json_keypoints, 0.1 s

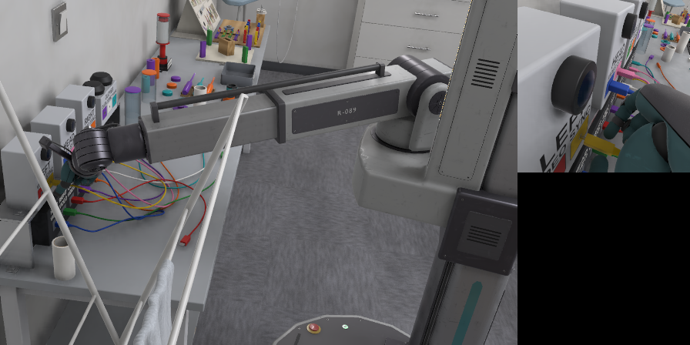R 761 362 148, 47 11 -87, 25 -97 1, 4, tips 18 29 104, 18 65 105, 7 32 74, -8 28 67, -17 30 59. Base. Camera 51 1366 874, 22 -85 -48, -95 -30 10
{"arm": {"points": [704.7, 348.2, 252.8, 758.3, 373.8, 147.9, 764.5, 350.2, 148.1], "thumb": [17.6, 29.2, 104.3], "index": [18.5, 65.1, 104.9], "middle": [6.9, 32.4, 74.1], "ring": [-7.9, 28.4, 66.9], "little": [-17.4, 30.2, 58.9]}, "base": [0.0, 0.0, 0.000]}

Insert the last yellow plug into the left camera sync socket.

{"arm": {"points": [693.6, 346.4, 252.1, 748.1, 372.9, 147.8, 754.3, 348.2, 147.8], "thumb": [17.6, 30.2, 104.3], "index": [17.1, 65.9, 105.5], "middle": [5.9, 34.4, 84.1], "ring": [-8.9, 30.4, 75.9], "little": [-17.4, 31.2, 67.9]}, "base": [-0.1, 0.0, 0.000]}
